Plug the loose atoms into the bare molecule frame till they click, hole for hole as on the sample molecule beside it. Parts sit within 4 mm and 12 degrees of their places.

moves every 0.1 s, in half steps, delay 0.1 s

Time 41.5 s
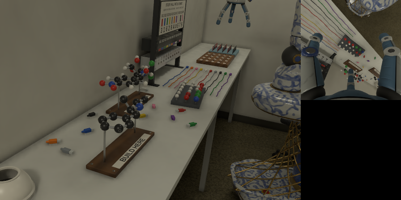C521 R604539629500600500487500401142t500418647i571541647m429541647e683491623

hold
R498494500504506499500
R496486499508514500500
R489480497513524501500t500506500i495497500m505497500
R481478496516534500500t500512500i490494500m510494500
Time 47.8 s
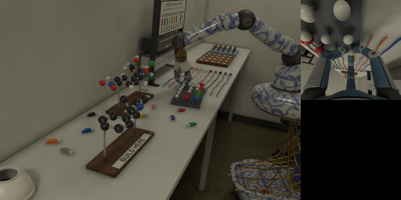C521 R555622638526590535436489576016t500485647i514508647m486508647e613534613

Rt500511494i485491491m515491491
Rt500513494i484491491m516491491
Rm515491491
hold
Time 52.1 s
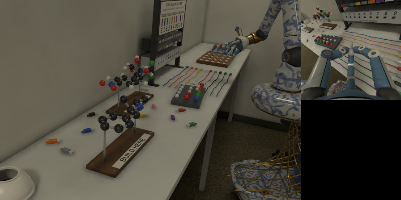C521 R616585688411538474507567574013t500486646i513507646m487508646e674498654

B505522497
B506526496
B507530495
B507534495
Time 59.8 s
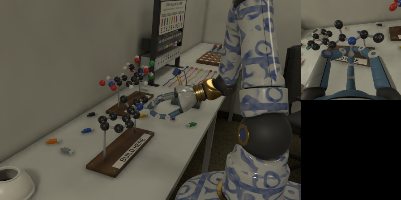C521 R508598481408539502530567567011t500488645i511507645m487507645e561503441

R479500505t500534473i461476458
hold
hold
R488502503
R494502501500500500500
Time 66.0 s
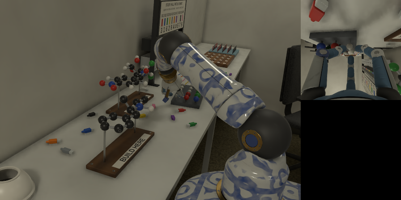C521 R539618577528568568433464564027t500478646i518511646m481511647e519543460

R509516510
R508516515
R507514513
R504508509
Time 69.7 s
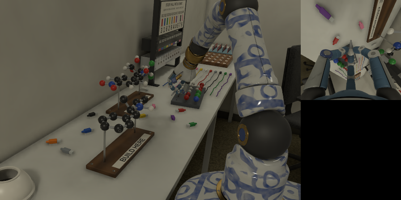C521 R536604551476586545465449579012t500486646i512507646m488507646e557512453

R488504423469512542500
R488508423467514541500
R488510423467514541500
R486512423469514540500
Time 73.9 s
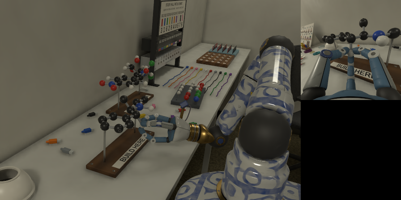C521 R501607466401486493486561578011t500487645i509508645m487508646e596542470

hold
hold
R492494502
R496498501
R500502500
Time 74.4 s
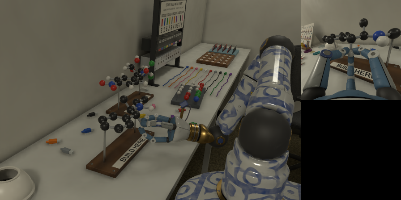C521 R501607466401485493486560578011t500488644i509508644m487507646e596542470

R504504501
R504504501
Rm542476456
hold
hold
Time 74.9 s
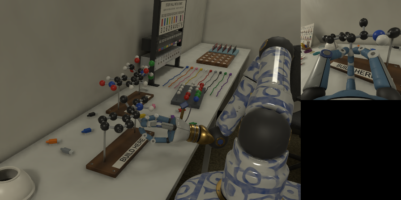C521 R502607466401485493485560578010t500487645i510507645m488507646e596543471

R502502500t500519489i476486482m525486482
R500500502t500500499i499500500m501500500
Rt500499500i501500500m499500500
R500500500t500499500i501501500m499501500
Rt500500499i501501499m499501499
Rt500499499i501501499
Rt500498499i502501499m498502499
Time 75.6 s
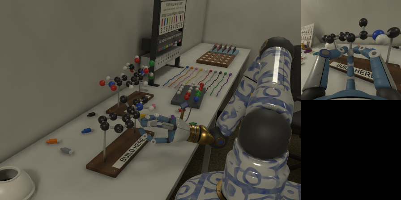C521 R502607466401485493485561578017t500483645i513508645m485508646e596543471

Ri502501500m499501500
R508500500t500499500m499501500
R519502502t500499501i503501501m498501501
R530504503501500498500t500498502
R536504506504502493500t500496502i505502502m496502501
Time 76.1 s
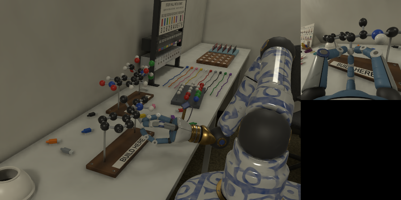C521 R504607466401485493485561578021t500481645i515509645m484509646e597543470

R547498515508502482500t500494501i506503501m495503501
R556494530514504472500e507422453
R558488546520502464500e494410442
R557486558523500459500m499501500
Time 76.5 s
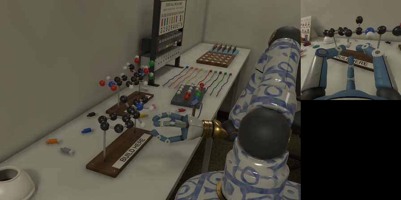C521 R514608470400498495495557582032t500476647i521512646m479512647e600533463

R552484564527498459500
R547482567529494460500
R542484570529492460500
R537486569532490461500
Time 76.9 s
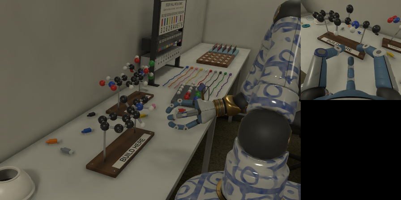C521 R526606483405530495508539592035t500475647i522513646m478513647e593515451

R533486568532488463500
R530488567532486463500
R529490567532486463500
R527490568532484463500
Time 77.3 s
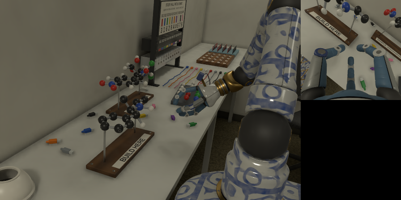C521 R534604499418557498506513599035t500475647i522513646m478513647e585508446

R526492566530482464500
R524494566531482466500
R522498567531482466500
R520498565530480464500
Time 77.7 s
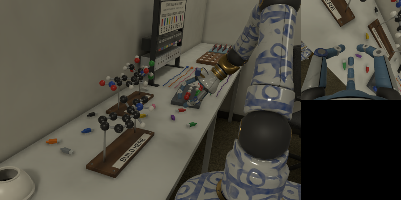C521 R541603514436577504493489599035t500475647i522513646m478513647e580507447

R520500565530480464500
R520502565530480464500
R519506563530480462500
R517510564530480462500
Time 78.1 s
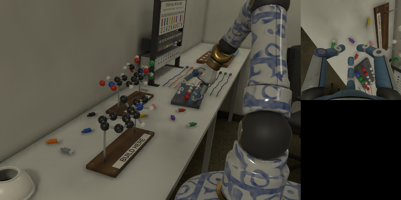C521 R546603529457589514472472592035t500475647i522513646m478513647e574508449

R518510566528482460500
R520512565527484459500
R518516566525484457500
R518520566525486457500
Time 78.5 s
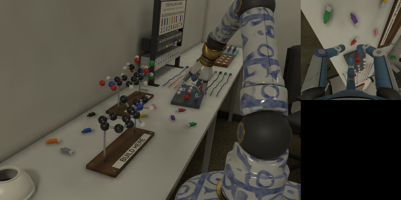C521 R551605544481594529450465579035t500475647i522513646m478513647e566511453

R518526568524490455500
R518530568522492454500
R515534562518494455500
R516536556515498459500
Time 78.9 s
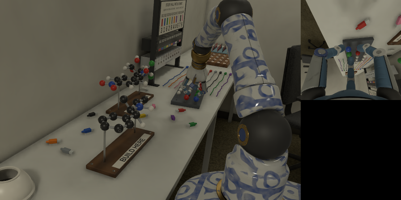C521 R557609560508589544432472568035t500475647i522513646m478513647e554518459

R514534542511502469500
R511530528508502475500
R507522513505502485500
R503510503
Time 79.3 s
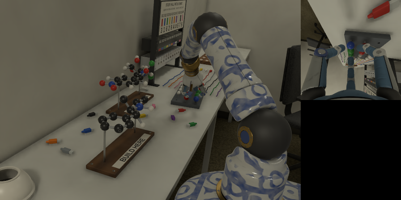C521 R560615570529581551427484566035t500475647i522513646m478513647e542530465

hold
hold
hold
hold
R501502498
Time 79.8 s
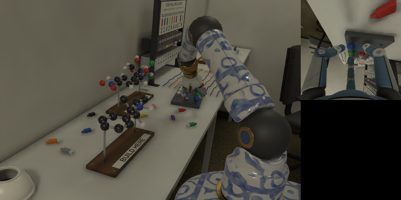C521 R561616571531580552427486567035t500475647i522513646m478513647e540532465

hold
R502500500
hold
hold
R501506504
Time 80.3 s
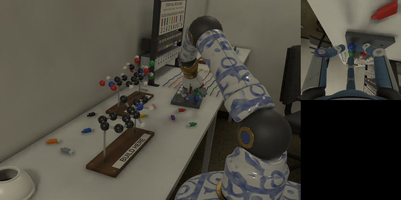C521 R561617571531580552427486567035t500475647i522513646m478513647e540532465

R502514510
R505518513
R507518513
R506516509
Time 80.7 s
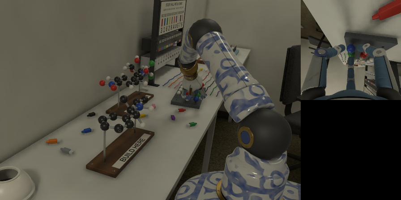C521 R562619573531580551427486567035t500475647i522513646m478513647e541534467

R504512507
R503508505
R503504503
hold
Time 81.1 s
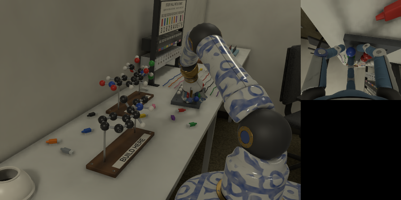C521 R563622574531580551427486567035t500475647i522513646m478513647e541537469

R500500500
Rt500503500i498499500m503498500
Rt500505500i496498500m505497500
hold
Rt500505500i496498500m505497500
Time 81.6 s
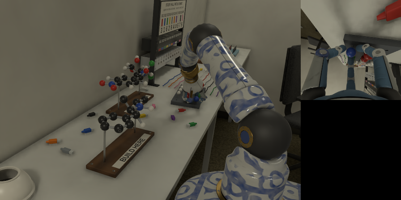C521 R563622575531580552427486567028t500478647i520512646m481511647e541537469

Rt500505500i496498500m505497500
Rt500505500i496498500m501499499
Rt500502499i497498499m504497498
Rt500507496i491494495m511493494
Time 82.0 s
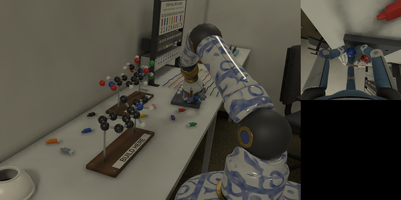C521 R563622575531580552427486567023t500482647i517510647m483510647e541537469

Rt500509495i489493493m514492492
Ri489494494m513493493
Ri490494495m512493494
hold
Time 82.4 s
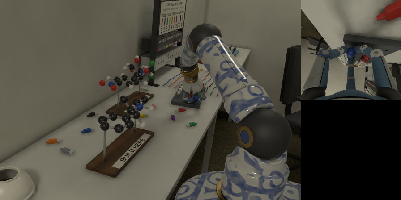C521 R563622575531580552427486567021t500482646i516510646m484509646e541537469

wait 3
R500498500
hold
R500498498
hold
R500498500
R500496500
